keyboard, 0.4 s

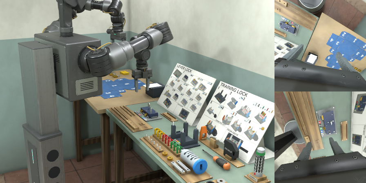R 27 621 1926, 0 100 0, 91 0 42, 60. L -123 450 2215, 0 100 0, -62 0 78, 110. Base. Camera 1609, 0 31 95, 100 0 0

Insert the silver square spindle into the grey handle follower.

R> a6 r5 s1
